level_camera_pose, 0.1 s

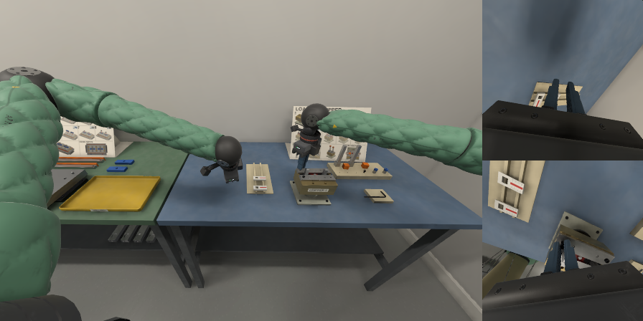R 250 407 529, 0 100 0, 80 0 60, 8. L -41 431 501, 0 87 50, -19 -49 85, 15. Base. Camera 545, 0 58 81, 100 0 0
R563602382500600500580500560008 L490608375500587550481451585015 B500500500

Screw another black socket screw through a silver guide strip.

R562603382500600500580500560000
